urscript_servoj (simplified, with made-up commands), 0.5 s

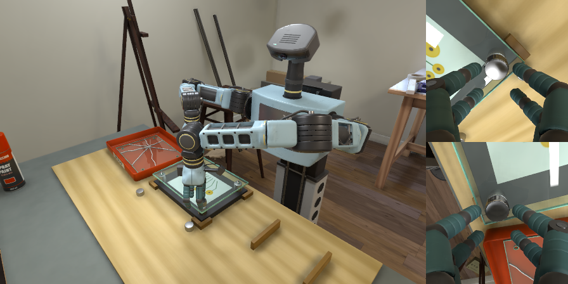R joints 103 80 -89 138 -79 97 -107, 328 -259 82, 0 0 -100, 97 -24 0, 36, tips 18 -26 131, 19 26 131, -19 26 131, -19 -25 131. L joints 112 5 -111 71 -63 81 103, 508 -15 82, 0 0 -100, 73 69 1, 36, tips 19 26 131, 19 -26 131, -19 -26 131, -19 25 131. Torso joints 725. Base. Camera 871 495 613, -58 -67 -47, -75 66 -2
right: servoj([1.7954, 1.3927, -1.5598, 2.4071, -1.3743, 1.6950, -1.8734])
right: rq_move(173)
right: set_thumb([0.018, -0.026, 0.131])
right: set_index([0.019, 0.026, 0.131])
right: set_middle([-0.019, 0.026, 0.131])
right: set_ring([-0.019, -0.025, 0.131])
left: servoj([1.9619, 0.0846, -1.9351, 1.2317, -1.0957, 1.4123, 1.7936])
left: rq_move(174)
left: set_thumb([0.019, 0.026, 0.131])
left: set_index([0.019, -0.026, 0.131])
left: set_middle([-0.019, -0.026, 0.131])
left: set_ring([-0.019, 0.025, 0.131])
set_torso([0.725])
set_base([0.000, 0.000, 0.0000])

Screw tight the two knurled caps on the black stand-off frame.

right: servoj([1.7951, 1.3885, -1.5596, 2.4076, -1.3770, 1.6988, -1.8448])
right: rq_move(239)
right: set_thumb([0.018, -0.001, 0.123])
right: set_index([0.019, -0.009, 0.118])
right: set_middle([-0.019, -0.008, 0.118])
right: set_ring([-0.019, 0.007, 0.119])
left: servoj([1.9629, 0.0842, -1.9309, 1.2353, -1.0965, 1.4145, 1.7785])
left: rq_move(237)
left: set_thumb([0.019, 0.002, 0.123])
left: set_index([0.019, 0.006, 0.119])
left: set_middle([-0.019, 0.008, 0.118])
left: set_ring([-0.019, -0.007, 0.119])
set_base([0.000, 0.000, 0.0001])
